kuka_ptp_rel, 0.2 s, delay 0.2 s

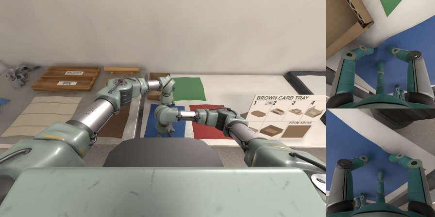R joints 48 15 -86 105 86 -113 39, 349 -4 815, 0 1 -100, 8 100 1, 46, tips 0 -31 146, 27 16 146, -27 15 146. L joints 70 -3 -105 49 -119 78 -60, 551 -23 815, 0 0 -100, -8 -100 0, 40, tips 0 27 146, 24 -13 146, -25 -14 146. Torso joints 472. Base. Head 0 57. Camera 95 -1 1494, 54 0 -84, 0 -100 0

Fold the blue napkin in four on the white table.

R: GRIP(47.7)
L: GRIP(0.0)
L: SET_thumb({thumb_x 0.0, thumb_y -11.3, thumb_z -7.0})
L: SET_index({index_x -16.5, index_y 8.8, index_z -11.1})
L: SET_middle({middle_x 15.7, middle_y 10.0, middle_z -11.0})
